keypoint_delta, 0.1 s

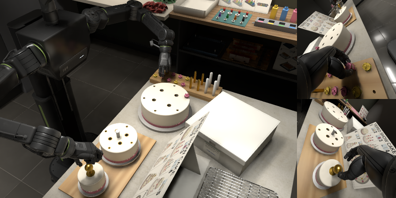R -224 753 523, 0 100 0, 92 1 40, 44, tips 13 11 104, 20 67 105, 5 68 105, -8 34 56, -18 32 50. L 54 842 1139, 1 100 0, 12 0 99, 19, tips 13 -22 104, 20 -54 105, 5 -54 105, -8 -34 51, -17 -33 46. Base. Camera 1811, -2 67 74, 100 2 0

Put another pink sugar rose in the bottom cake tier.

R500500500t500500500m500500500r500500500l500500500 L506457467498499485502499514t502483494i499507498m499510496r500500498l500500498 B500500500
